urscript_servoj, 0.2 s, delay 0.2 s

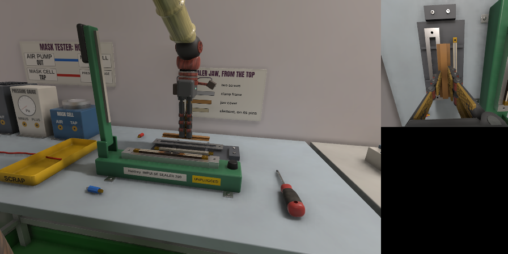R joints 28 37 27 64 1 51 -105, 657 -330 75, 0 1 -100, -97 22 0, 16. Torso joints 268. Base. Camera -34 -313 296, 96 -4 -29, -4 -100 3
servoj([0.4892, 0.6536, 0.4760, 1.1207, 0.0089, 0.8917, -1.8397])
rq_move(223)
set_torso([0.268])
set_base([0.000, 0.000, 0.0000])

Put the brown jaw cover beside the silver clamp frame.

servoj([0.4792, 0.7682, 0.4477, 1.0204, 0.0116, 0.8898, -1.8308])
rq_move(255)
